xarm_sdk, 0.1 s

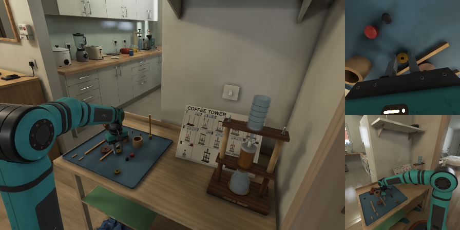R 628 -46 20, 0 0 -100, -65 76 0, 27. Base. Camera -217 -338 676, 90 -1 -44, 1 -100 4
arm.set_servo_cartesian([628.3, -46.5, 19.6, -180.0, 0.1, -139.8])
arm.set_gripper_position(209)
base.move(0.0, 0.0, 0.0)

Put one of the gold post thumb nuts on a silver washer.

arm.set_servo_cartesian([627.8, -48.3, 37.3, -179.9, 0.1, -139.8])
arm.set_gripper_position(142)
base.move(0.0, 0.1, 0.0)
